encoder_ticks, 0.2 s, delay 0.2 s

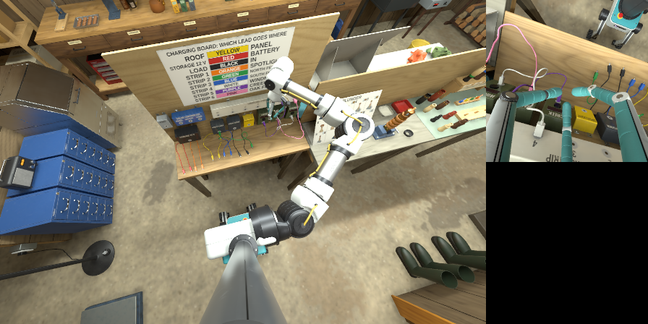R joints 117 52 -107 97 107 -94 -36, 582 -341 269, -3 0 -100, 19 98 -1, 20, tips 0 -16 200, 14 8 200, -14 8 199. Torso joints 428. Base. Camera 39 -47 1048, 36 -7 -93, -24 -97 -2
3375,2640,832,3148,3261,976,1636,20,0,-16,200,14,8,200,-14,8,199,428,0,0,2048

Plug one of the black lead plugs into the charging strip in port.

3376,2639,832,3149,3261,975,1636,20,0,-17,200,14,8,200,-14,8,200,428,-4,94,2048
